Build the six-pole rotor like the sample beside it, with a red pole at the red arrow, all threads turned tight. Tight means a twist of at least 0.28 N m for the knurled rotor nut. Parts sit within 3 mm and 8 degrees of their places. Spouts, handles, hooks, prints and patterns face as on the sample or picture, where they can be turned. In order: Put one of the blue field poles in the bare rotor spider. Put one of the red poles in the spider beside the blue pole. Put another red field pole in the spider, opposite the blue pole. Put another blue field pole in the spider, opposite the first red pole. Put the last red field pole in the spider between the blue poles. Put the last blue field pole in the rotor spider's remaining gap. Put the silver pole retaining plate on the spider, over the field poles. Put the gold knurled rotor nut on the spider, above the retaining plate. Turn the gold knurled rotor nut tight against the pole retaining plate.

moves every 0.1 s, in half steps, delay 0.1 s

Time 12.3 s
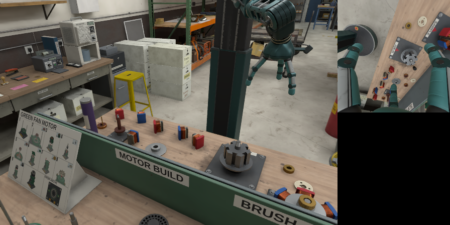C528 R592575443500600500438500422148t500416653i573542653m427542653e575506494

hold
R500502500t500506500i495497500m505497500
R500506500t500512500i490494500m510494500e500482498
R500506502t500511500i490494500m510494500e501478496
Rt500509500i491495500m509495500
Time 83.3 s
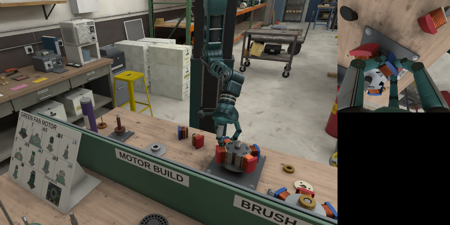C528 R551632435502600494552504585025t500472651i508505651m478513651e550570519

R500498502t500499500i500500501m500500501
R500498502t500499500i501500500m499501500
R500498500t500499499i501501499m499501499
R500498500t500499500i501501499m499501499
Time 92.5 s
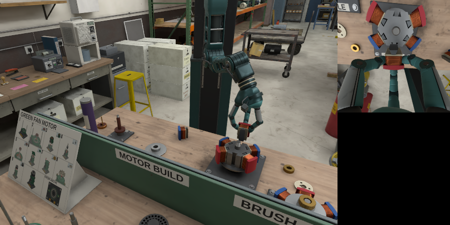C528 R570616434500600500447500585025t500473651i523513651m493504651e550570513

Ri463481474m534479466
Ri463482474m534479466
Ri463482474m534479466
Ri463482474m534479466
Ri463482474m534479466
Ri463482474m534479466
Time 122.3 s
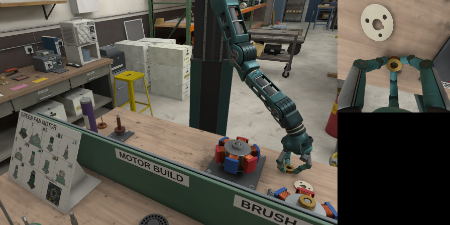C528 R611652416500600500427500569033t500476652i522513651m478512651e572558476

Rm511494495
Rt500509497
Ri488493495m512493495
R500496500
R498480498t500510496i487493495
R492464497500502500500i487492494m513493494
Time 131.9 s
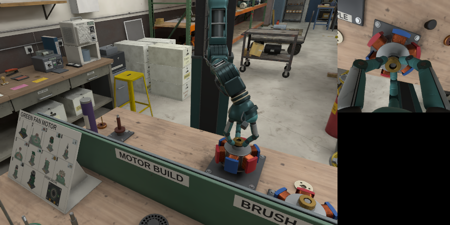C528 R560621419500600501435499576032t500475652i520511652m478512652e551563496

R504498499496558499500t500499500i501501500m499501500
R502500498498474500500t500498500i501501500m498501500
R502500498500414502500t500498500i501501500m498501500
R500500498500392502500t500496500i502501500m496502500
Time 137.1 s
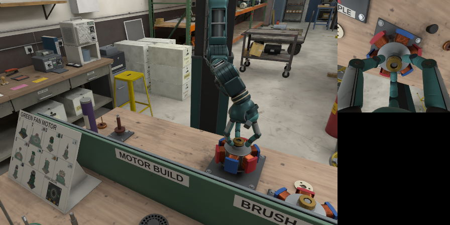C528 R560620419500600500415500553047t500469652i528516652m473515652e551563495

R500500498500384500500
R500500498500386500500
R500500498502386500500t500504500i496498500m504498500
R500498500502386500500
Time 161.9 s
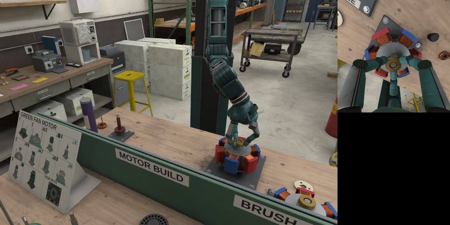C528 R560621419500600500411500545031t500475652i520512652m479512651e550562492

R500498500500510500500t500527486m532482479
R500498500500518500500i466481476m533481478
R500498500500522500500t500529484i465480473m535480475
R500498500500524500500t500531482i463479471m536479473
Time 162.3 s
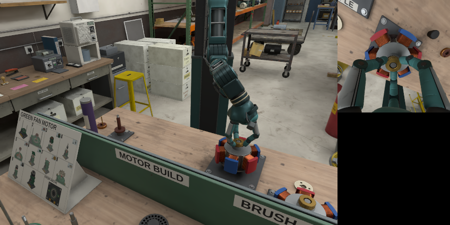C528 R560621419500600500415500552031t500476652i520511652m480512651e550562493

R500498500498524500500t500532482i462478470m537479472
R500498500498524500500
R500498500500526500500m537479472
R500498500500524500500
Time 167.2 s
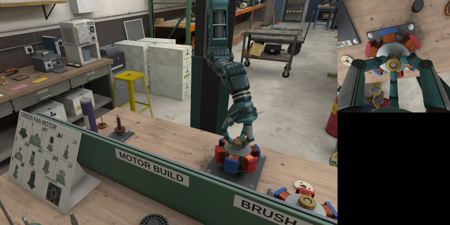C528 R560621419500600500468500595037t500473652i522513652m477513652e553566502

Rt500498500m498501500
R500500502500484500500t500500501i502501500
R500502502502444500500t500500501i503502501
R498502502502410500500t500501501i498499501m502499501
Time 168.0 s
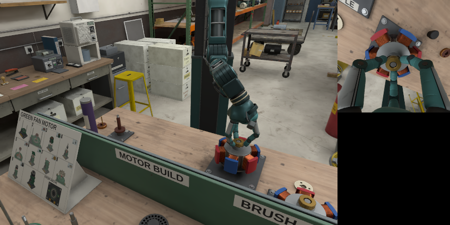C528 R560621419500600500411500546036t500473653i522513653m477513652e550562494

Rt500504499i496498499m503498499
Rt500517493i481489489m518489490
Rt500526488i470483480m529483482
Rt500526487i469482478m529483480
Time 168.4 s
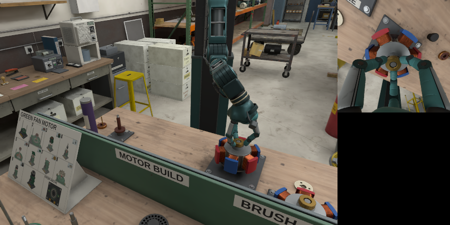C528 R560621419500600500411500545032t500475652i521512652m479512652e550562492

Rt500526487i468482478m530483480
Rt500529484i465480474m533481476
Rt500532482i462478470m536479472
R500498500500508500500
R500498500500518500500
R500498500500522500500
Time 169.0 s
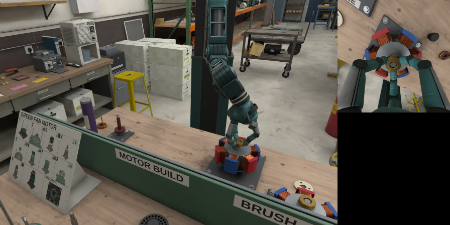C528 R560621419500600500411500547031t500475652i520512652m480512651e550562493

R500498500500524500500
R500498500500526500500
R500498500500526500500
R500500500500500500500
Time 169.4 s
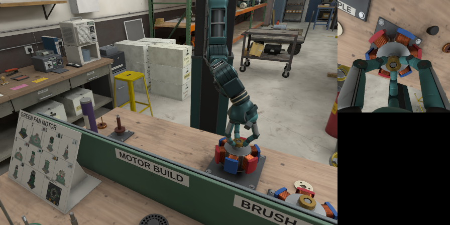C528 R560621419500600500420500560031t500476651i520511652m480512651e550563495

hold
hold
hold
hold
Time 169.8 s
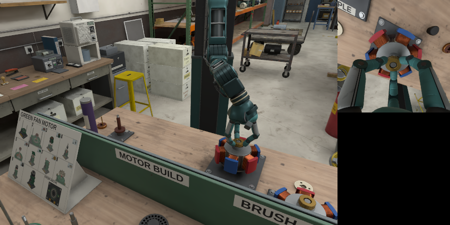C528 R560621419500600500419500558031t500476651i520511652m480512651e550563495

hold
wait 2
R500498500t500519492i477487487m523488488
Rt500502499i497499499m503499499
R500496500t500499500i501500500m499500500
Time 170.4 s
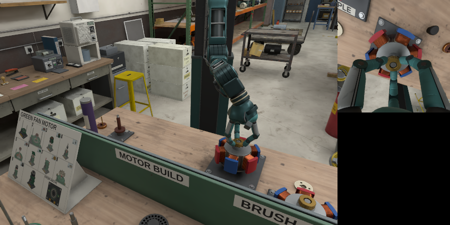C528 R560621419500600500419500559031t500475652i520512652m480512651e550563495

R500494500t500499500i501500500
R500486500t500499500i501500500m499500500
R500476500t500498499i501501499m499501499
R500462502t500492500i508505500m493504500
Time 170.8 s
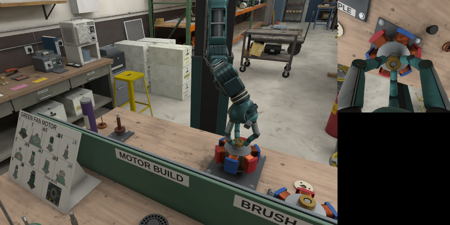C528 R560620419500600500420500560036t500473652i522513653m477513652e550563495

R500452502t500487500i512507500m488507500
R500444500t500490501m490506501
R500442498
R500448500
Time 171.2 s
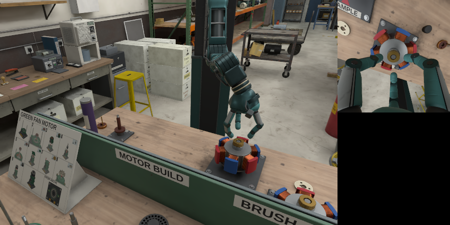C528 R560610419500600500420500560058t500462652i532519652m468518652e550563495

R500462500t500499500i501501500
R500480500m499501500
hold
hold
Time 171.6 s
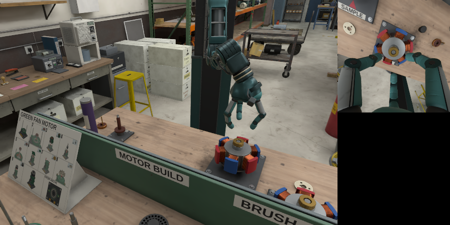C528 R560601419500600500420500560063t500460652i534520652m466520652e550562493

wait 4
R500502500
hold
hold
hold
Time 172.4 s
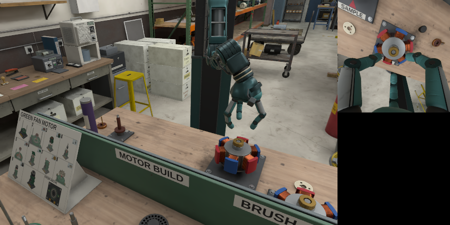C528 R560601419500600500420500560064t500460652i534520652m465520652e550562493

hold
hold
hold
hold
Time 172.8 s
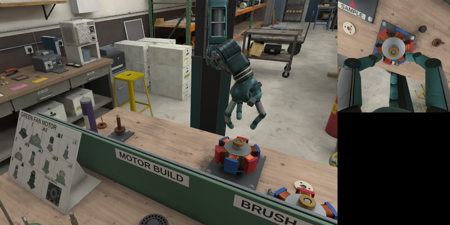C528 R560601419500600500420500560064t500460652i534520652m465520652e550562493

hold
hold
hold
hold
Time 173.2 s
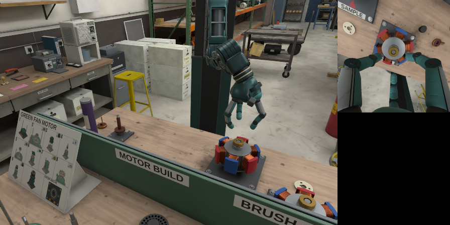C528 R560601419500600500420500560064t500460652i534520652m465520652e550562493

done
